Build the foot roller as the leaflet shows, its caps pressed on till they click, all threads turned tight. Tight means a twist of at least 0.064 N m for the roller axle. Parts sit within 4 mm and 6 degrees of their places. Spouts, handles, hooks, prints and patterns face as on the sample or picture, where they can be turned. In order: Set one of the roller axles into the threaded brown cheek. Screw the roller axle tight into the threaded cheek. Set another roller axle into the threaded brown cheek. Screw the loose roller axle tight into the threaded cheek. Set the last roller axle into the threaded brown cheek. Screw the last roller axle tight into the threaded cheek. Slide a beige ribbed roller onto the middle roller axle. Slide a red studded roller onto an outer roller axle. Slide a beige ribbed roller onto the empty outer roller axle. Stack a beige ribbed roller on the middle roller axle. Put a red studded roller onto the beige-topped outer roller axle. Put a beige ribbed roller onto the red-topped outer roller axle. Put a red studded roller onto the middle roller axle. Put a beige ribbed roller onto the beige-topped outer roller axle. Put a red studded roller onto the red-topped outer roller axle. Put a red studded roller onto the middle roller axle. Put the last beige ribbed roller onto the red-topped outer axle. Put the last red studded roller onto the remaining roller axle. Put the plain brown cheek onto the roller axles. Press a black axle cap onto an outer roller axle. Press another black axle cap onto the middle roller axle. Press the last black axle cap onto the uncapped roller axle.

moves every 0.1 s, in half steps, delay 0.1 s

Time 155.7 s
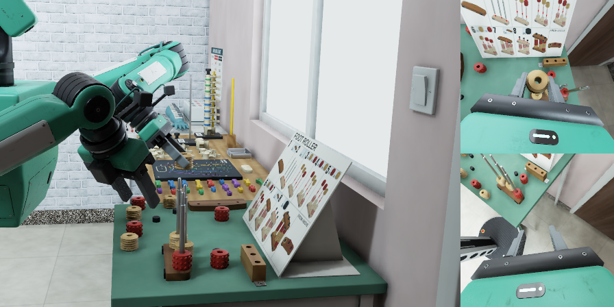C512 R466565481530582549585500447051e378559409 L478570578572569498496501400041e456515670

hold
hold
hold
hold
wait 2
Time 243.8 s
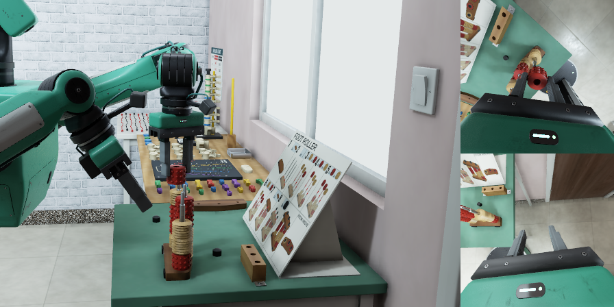C512 R468566478553583518531500405049e380559409 L475569543500600500421500439042e463515636

L506522500
L499530502e504510495
L497538501
L497550501
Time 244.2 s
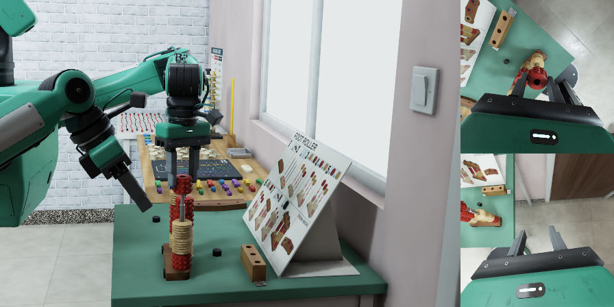C512 R468566478553583518531500405049e380559409 L477574543500600500421500439042e464518636

L497560501500502500500
L497554503
L497542503e505518498
L497524501
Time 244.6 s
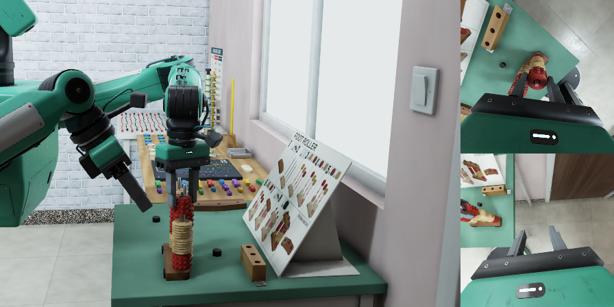C512 R468566478553583518531500405049e380559409 L477586543500600500421500439042e466524635

L497510501
hold
L497498501500500500510
L497498501500500500509
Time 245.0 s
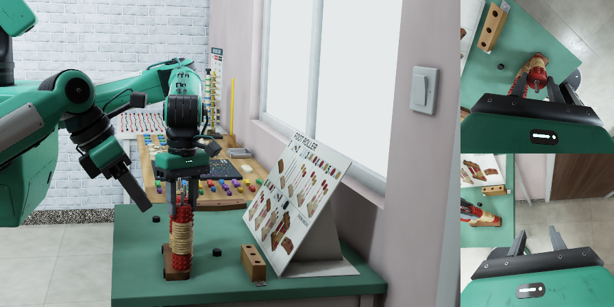C512 R468566478553583518531500405049e380559409 L477589543500600500421500439042e467525635

hold
hold
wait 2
L499472504
L500446506
